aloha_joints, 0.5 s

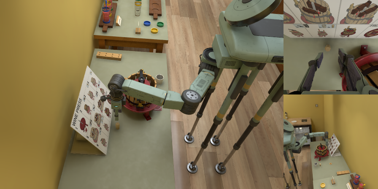R joints -68 98 86 82 82 96 -15, 746 264 123, 0 0 -100, 1 -100 0, 46. Torso joints 616. Base. Camera 648 1053 1180, -2 -67 -74, -100 -4 6
[-1.190, 1.717, 1.495, 1.423, 1.434, 1.667, -0.255, 0.38, 0.616, 0.000, 0.000, 0.000]

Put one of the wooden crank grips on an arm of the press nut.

[-1.206, 1.666, 1.505, 1.420, 1.486, 1.649, -0.231, 0.38, 0.618, 0.000, 0.000, 0.000]
